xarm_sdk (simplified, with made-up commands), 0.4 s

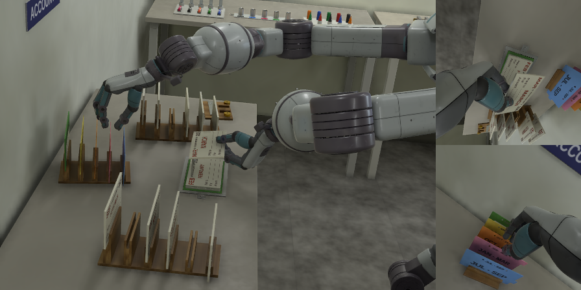R 1011 -17 159, 25 6 -97, 95 17 25, 14, tips 21 41 154, 33 75 155, 9 75 154. L 712 -54 106, 80 -60 -11, 9 -6 99, 0, tips 21 -48 153, 30 -67 154, 5 -67 154. Base. Camera 710 1671 907, 1 -91 -42, -100 -5 8
right.set_servo_cartesian([1010.5, -17.0, 158.8, 165.3, -0.7, 100.4])
right.set_gripper_position(102)
right.move_thumb(21.1, 40.6, 153.5)
right.move_index(33.3, 75.3, 154.8)
right.move_middle(8.8, 75.3, 154.3)
left.set_servo_cartesian([712.1, -54.0, 105.5, 96.2, 0.5, 53.2])
left.set_gripper_position(0)
left.move_thumb(21.3, -48.2, 152.6)
left.move_index(29.6, -66.5, 153.9)
left.move_middle(5.2, -67.0, 154.0)
base.move(0.0, 0.0, 0.0)

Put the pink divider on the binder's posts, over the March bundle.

right.set_servo_cartesian([1015.0, -15.7, 142.8, 163.5, -0.5, 100.5])
right.move_thumb(21.3, 40.6, 153.5)
right.move_index(33.3, 75.2, 154.9)
right.move_middle(9.1, 75.4, 155.0)
left.set_servo_cartesian([712.4, -53.8, 105.7, 96.2, 0.4, 53.2])
left.move_thumb(26.4, -83.4, 135.9)
left.move_index(28.6, -44.6, 142.9)
left.move_middle(6.6, -53.7, 146.7)
base.move(0.0, 0.1, 0.0)
